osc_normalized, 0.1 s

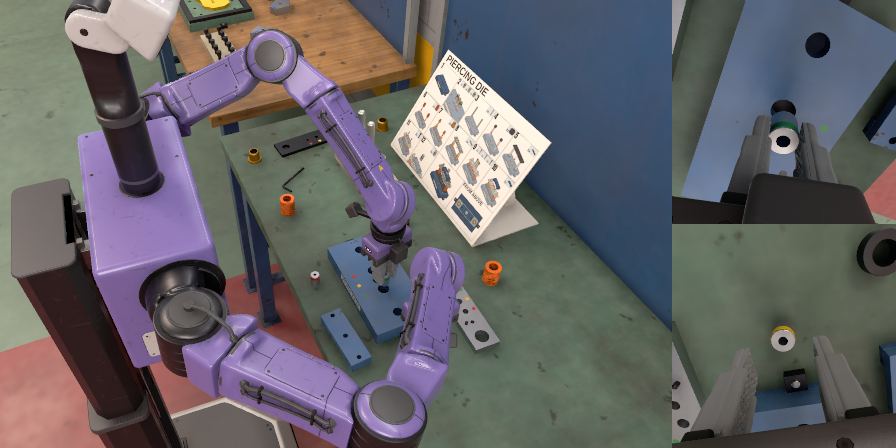R 478 -205 69, 0 0 -100, -100 -5 0, 46. L 466 -32 85, 0 0 -100, -95 -31 0, 23. Base. Camera 91 -775 1077, 24 66 -71, 94 -34 -1

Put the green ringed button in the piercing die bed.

[0.000, 0.000, 0.000, 0.000, 0.000, 0.000, 0.03, 0.000, -0.001, -0.042, 0.000, 0.000, 0.000, 1.00, 0.000, 0.000, 0.000]
